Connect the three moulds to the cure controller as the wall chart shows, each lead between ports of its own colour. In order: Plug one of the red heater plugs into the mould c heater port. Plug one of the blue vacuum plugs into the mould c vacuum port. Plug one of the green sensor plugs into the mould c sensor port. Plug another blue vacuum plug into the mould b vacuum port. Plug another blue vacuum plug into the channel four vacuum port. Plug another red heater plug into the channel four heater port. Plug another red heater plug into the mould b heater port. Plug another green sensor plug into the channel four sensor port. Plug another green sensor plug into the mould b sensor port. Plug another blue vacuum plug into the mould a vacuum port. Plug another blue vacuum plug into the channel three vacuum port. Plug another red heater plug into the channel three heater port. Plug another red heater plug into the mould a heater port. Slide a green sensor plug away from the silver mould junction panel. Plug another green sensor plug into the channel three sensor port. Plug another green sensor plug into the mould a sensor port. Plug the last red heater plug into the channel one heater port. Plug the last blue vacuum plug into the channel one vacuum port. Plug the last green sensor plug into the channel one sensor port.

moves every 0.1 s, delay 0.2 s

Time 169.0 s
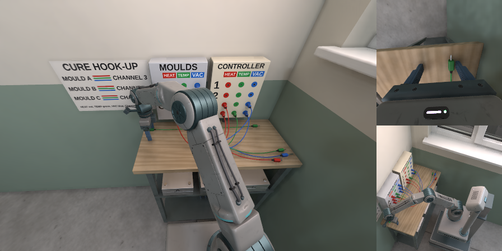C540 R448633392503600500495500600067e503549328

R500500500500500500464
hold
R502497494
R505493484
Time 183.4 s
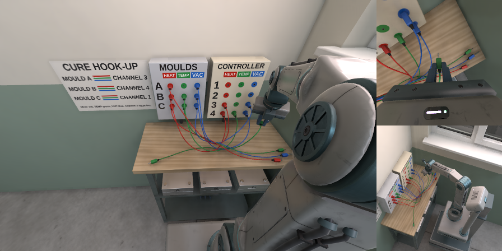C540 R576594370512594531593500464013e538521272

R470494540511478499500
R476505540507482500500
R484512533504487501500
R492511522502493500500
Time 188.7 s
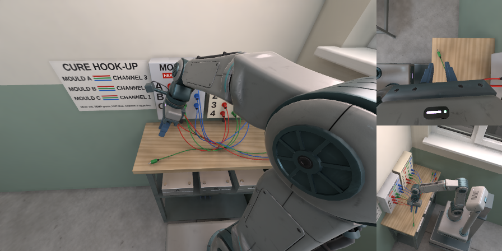C540 R471592349456590491481500598028e532521274

R496557499500489502500
R500547500500492501500
R501531500500494500500
R501514500
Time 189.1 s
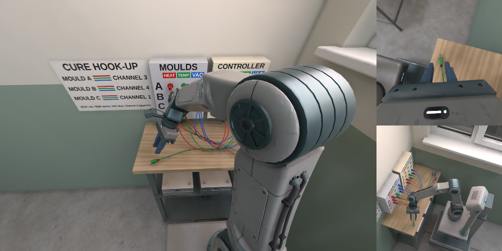C540 R465617347454586479458500591028e525524290

hold
hold
hold
hold
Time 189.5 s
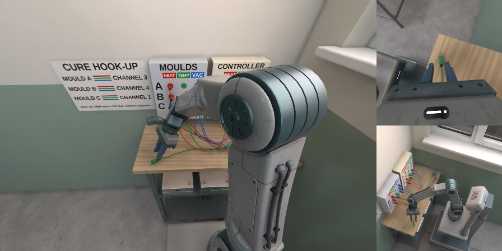C540 R466620347455587478456500590028e524525292

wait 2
R493506500500501500497
R487513499500502500500
R489516499500502500500
R495515499
R499515499
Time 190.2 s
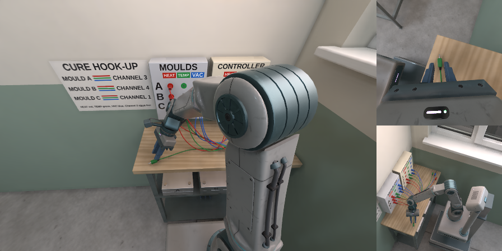C540 R462624347455587479457500590025e523525293

R498516499
R498513499
R498509499
R499505499
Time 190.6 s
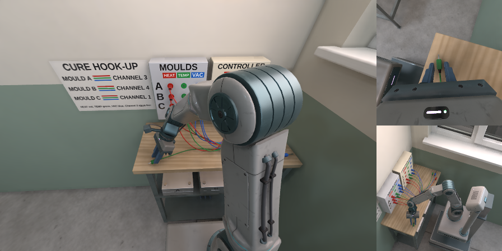C540 R461630347455587479458500591025e521526296

hold
R500500500
hold
hold
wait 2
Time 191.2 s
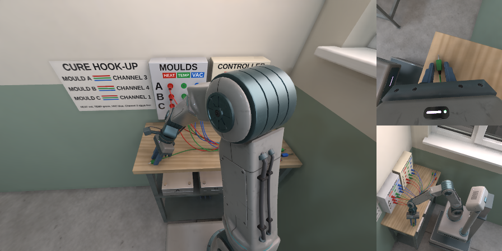C540 R461632347455587479458500591025e520527298

R500500500500500500475
hold
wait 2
R502491500500501500500
R506475501500503500500
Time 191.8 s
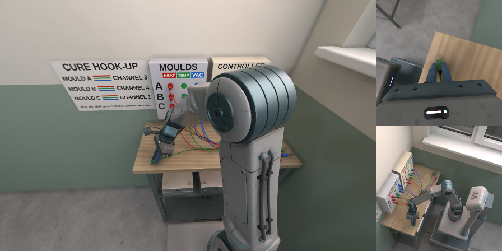C540 R461632347455587479458500591013e520527298

R512460501501509498500
R518453501501518495500
R521451501501526493500
R523452501501530492500
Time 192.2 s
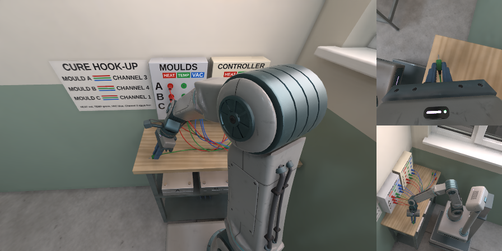C540 R465618347455588486470500595013e526523287

R523454501501531492500
R523455501500530491500
R523454502499530491500
R523454502498531491500
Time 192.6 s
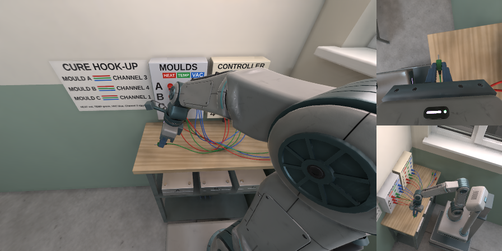C540 R474599347463593505512500599013e534521269

R522455503497531493500
R521456506497531494500
R519460513498531497500
R517465522500532500500
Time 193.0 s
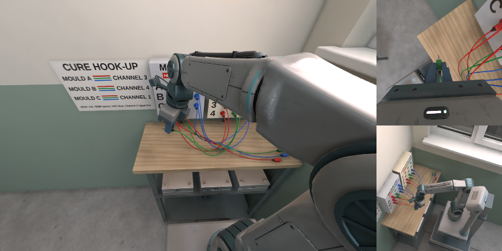C540 R483583348475596514548500588013e537521262

R514472531504531503500
R512478539507530505500
R510481543510529506500
R509482545511529506500
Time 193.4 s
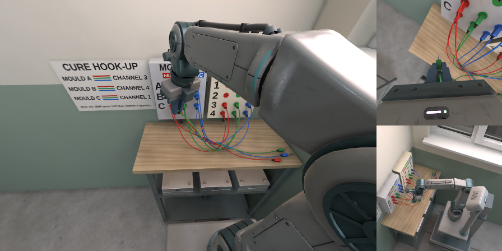C540 R490568360482595527583500555013e535521264

R509486547512529504500
R508494550510527502500
R507505548507521501500
R504513541504513500500
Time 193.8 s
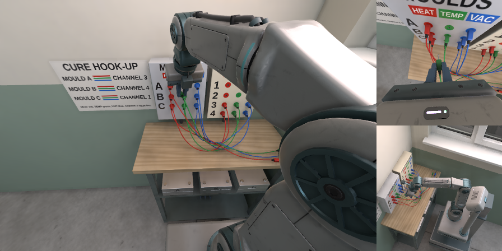C540 R493563376490589545597500523013e533521268

R502513526502507500500
R500508512
hold
hold
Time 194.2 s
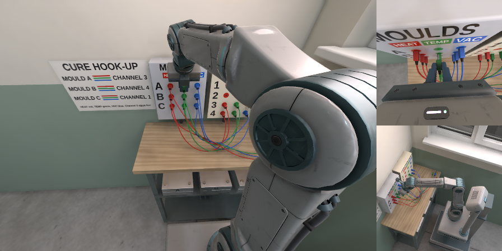C540 R495567390497587550600500505013e530522280

hold
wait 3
R500499504
R500499508
R500500513
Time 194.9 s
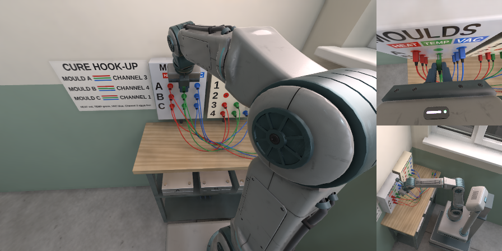C540 R495567390497587550600500505013e530522280

R500500515
R500500516
R499500516
R499500513
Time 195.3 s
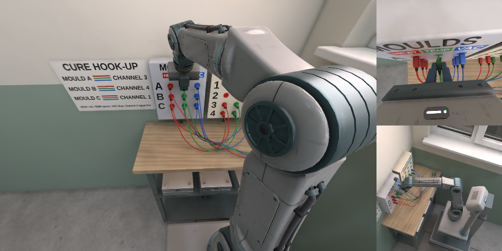C540 R495567395497587549600500505013e529523285

R499500510
R500500504
R500500500
R500500499
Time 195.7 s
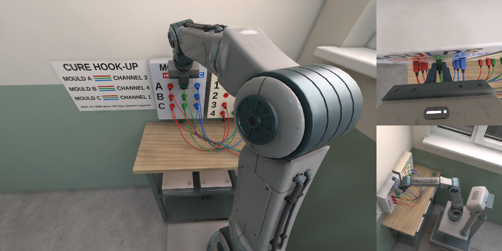C540 R494567398498588548600500505013e528523289

R500500499
hold
hold
hold
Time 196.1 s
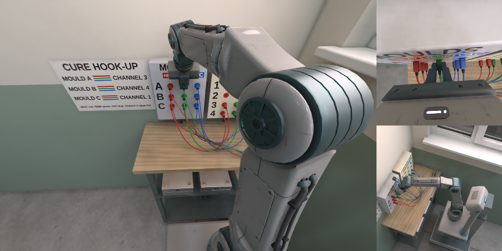C540 R494567397497587550600500505013e529523286

R500500499500500500514
R500500499500500500509
hold
hold
R502493495
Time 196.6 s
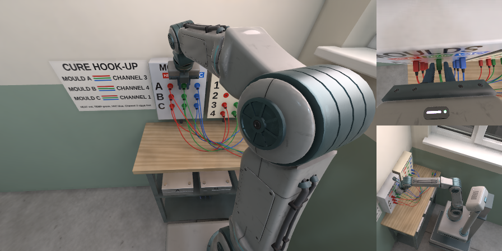C540 R494567397497587550600500505022e529523286

R504481487500502500500
R514478475500507500500
R529488464500515500500
R543501458500521500500
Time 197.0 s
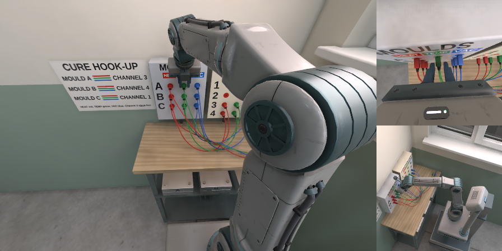C540 R495562393498587550600500504022e529522284

R549509455500524500500
R551513457499526499500
R553515460499527499500
R556517465499527500500
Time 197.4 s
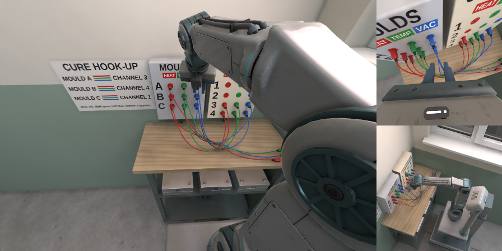C540 R515564374514587548596500470022e535521263

R559519471500526500500
R561520477500526499500
R562520482499526499500
R562521484499526500500
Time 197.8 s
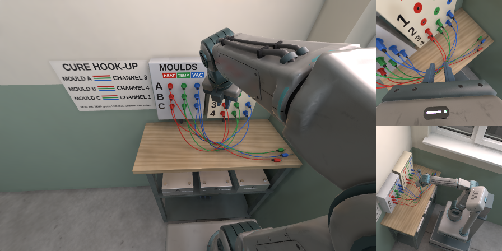C540 R538571362531586540578501438022e535522252

R563521484500526500500
R563521484500526499500
R563521485500526499500
R562522485499526500500
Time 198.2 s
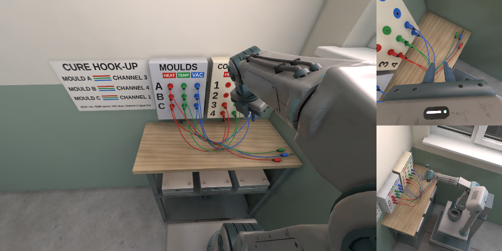C540 R560578356541587528555501416022e534523252

R561523485500526500500
R554532487500524499500
R543545489500522499500
R527555493500518499500
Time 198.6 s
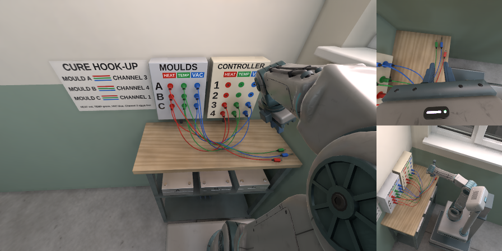C540 R585588350548587511521501402022e534522259

R512559497500514500500
R503555499500509500500
R500545500500506500500
R499529500500504499500
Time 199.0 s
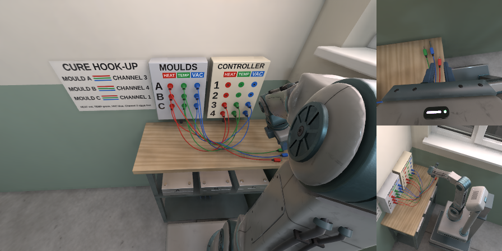C540 R595610347549587499498500400022e537521272

R499513500
R499503500
hold
hold
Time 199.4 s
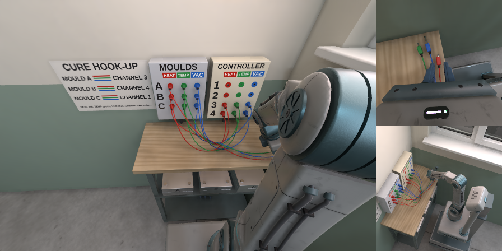C540 R595620347550586496493500400022e539522281

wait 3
R511506500500500501528
R522512499
R528515498500500500500
R524513498500499500500
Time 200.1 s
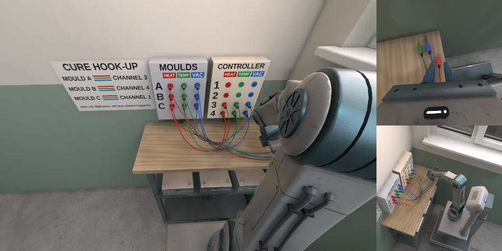C540 R598621348550587496493500400049e540522283

R514512498
R505511500
R500508500
R500505501
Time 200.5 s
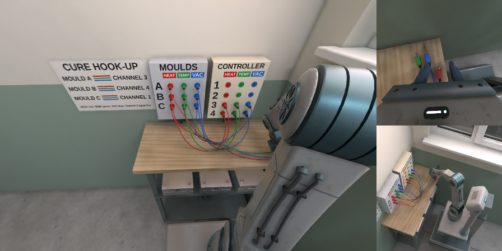C540 R606626347549587497494500400050e542523287

R500502503
R500501506
R501500508
R499498508
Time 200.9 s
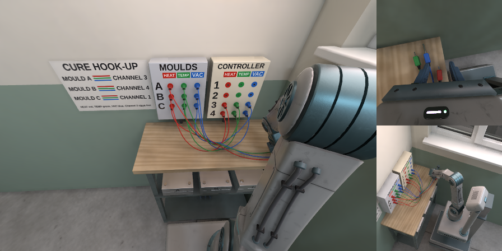C540 R606629347549587497494500400050e543524289

R493489504
R486479499
R479477495
R477483494
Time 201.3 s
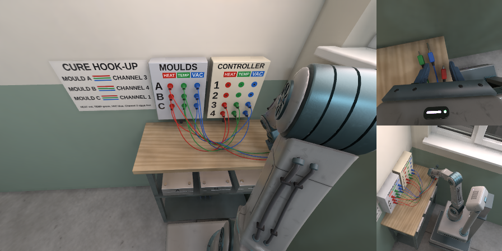C540 R605628350549587496494500400050e542524290

R484491495
hold
hold
hold
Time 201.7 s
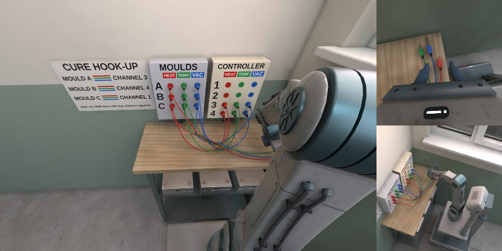C540 R597620348550587497494500400050e539522282

hold
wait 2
R503511500500500500473
R505521500
R506524500
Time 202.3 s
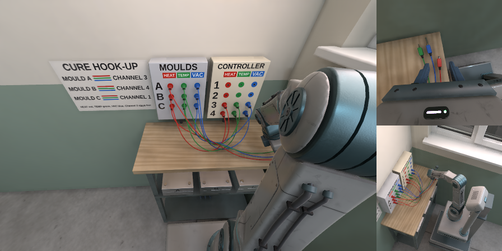C540 R597620348549587497494500400050e539522282

R504518499
R503513499
R502509500
R501505500
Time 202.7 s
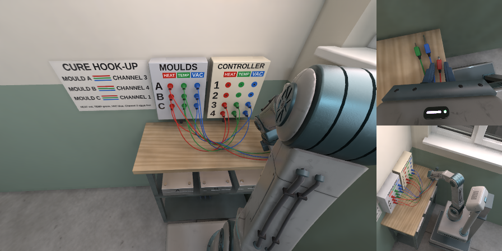C540 R599628348549587497494500400023e541523287

hold
hold
hold
hold
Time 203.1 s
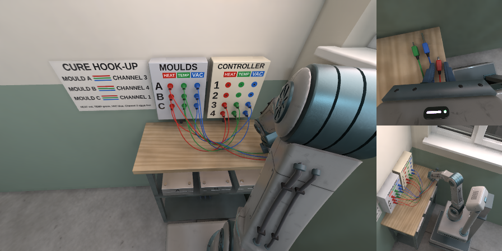C540 R599631348549587497494500400023e541523289

hold
hold
R500500500500500500477
hold
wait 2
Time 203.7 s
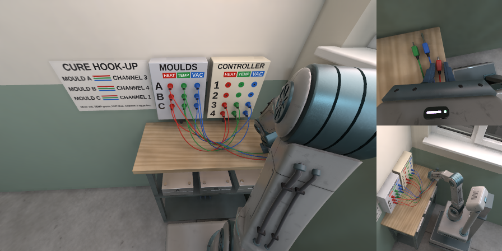C540 R599631348549587497494500400013e541523289

R499491500500499500500
R495476500500498500500
R488459500500492502500
R480447499500483506500
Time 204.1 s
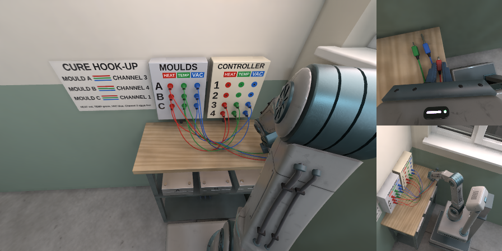C540 R599629347549587497495500400013e540523285

R474442498499475509500
R472440499498471510500
R471442500497470511500
R471442500496470511500
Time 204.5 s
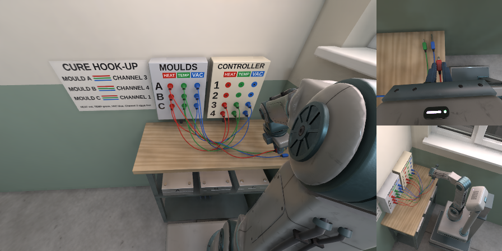C540 R591607347542591509520500402013e535521264

R470443501495470509500e504503477
R469444505495469507500
R469450514497468504500
R468459526500468500500
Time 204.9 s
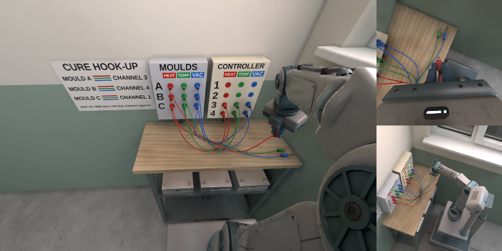C540 R579584347524595517558500419013e535522254

R467469538504469497500
R466477547508470496500
R466481551511470496500
R466482553512470497500
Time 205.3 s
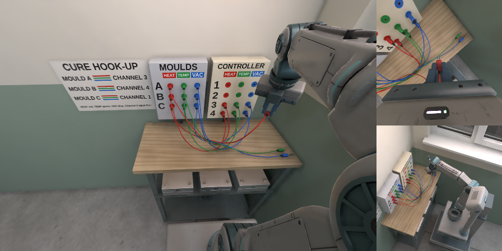C540 R567569356516595525585500447013e537522256

R467487553512472498500
R469496555510475499500
R474506550507481500500
R481514541504488500500
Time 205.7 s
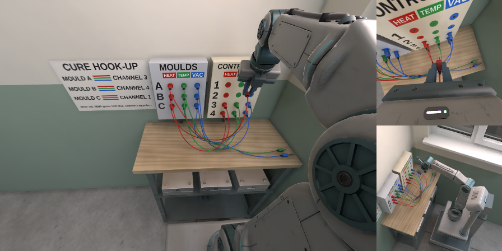C540 R552562379505589546599500490013e537521268

R490514526502495500500
R496508512
hold
hold
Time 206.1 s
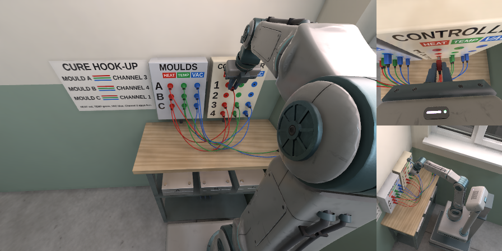C540 R545566393498587550600500505013e536521277

hold
hold
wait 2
R499499504498500500500
R499499508497500500500
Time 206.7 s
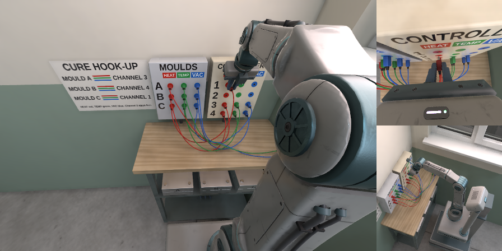C540 R545566394498587550600500505013e536521277

R499500512
R499501513
R499500513
R500500514
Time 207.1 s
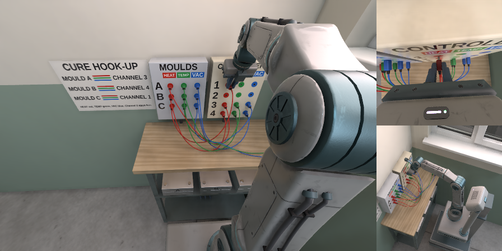C540 R545566398498588547600500505013e535522283

R500500513
R500500509
R500500505
R501501500
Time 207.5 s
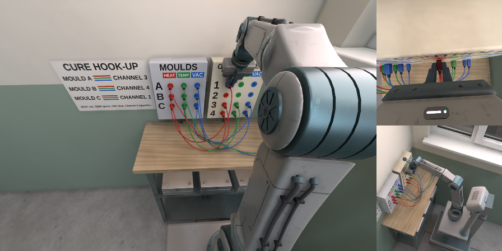C540 R545566400498589546600500505013e535523287

R501501499
hold
hold
R500500500
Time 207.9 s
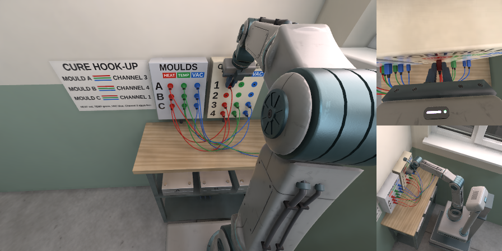C540 R545566399498588548600500505013e535522284

hold
hold
R500500500500500500515
R500500500500500500509
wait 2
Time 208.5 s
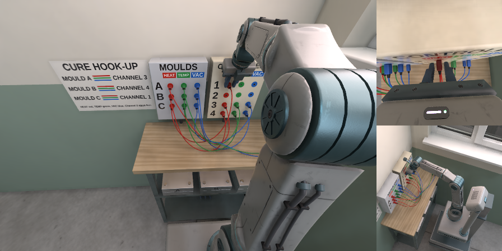C540 R545566399498588548600500505027e535522284

R502493494
R504481485500501500500
R511479470500505500500
R522491456500511500500
